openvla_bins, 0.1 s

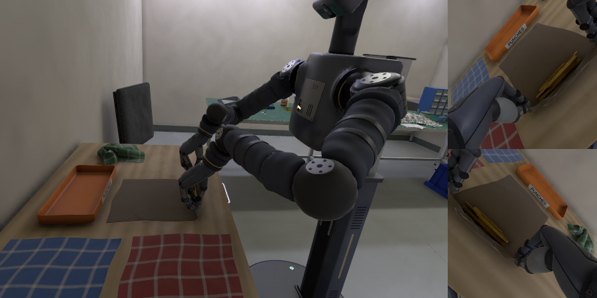R -109 77 960, 4 91 40, -93 18 -31, 0, tips 13 39 125, 21 50 125, 3 50 127, -12 47 122, -28 49 109. L -79 154 768, 5 93 35, 100 -3 -7, 0, tips 14 -46 123, 23 -52 126, 4 -45 123, -12 -47 122, -28 -49 109. Base. Camera 1279, 9 -93 -36

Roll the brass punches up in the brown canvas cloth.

126 128 128 129 129 126 1 128 128 128 128 128 128 128 128 128 128 128 128 128 128 128 126 128 127 129 129 127 0 128 128 128 128 128 128 128 128 128 128 128 128 128 128 128 128 128 128
